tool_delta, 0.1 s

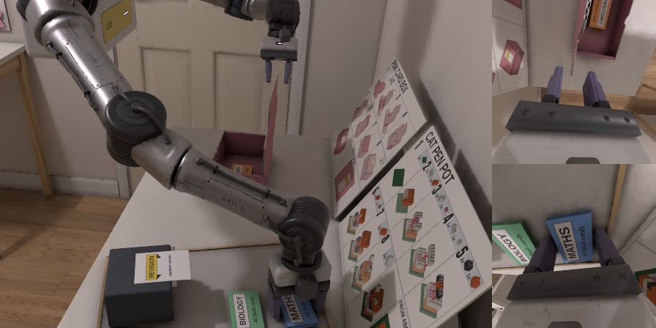R 106 650 622, -1 100 0, 98 1 21, 68. L 96 456 1228, -4 90 -43, -99 2 15, 36. Base. Camera 1473, 1 51 86, 100 -3 0

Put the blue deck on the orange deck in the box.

R500500502500500500499 L500500500 B500500500
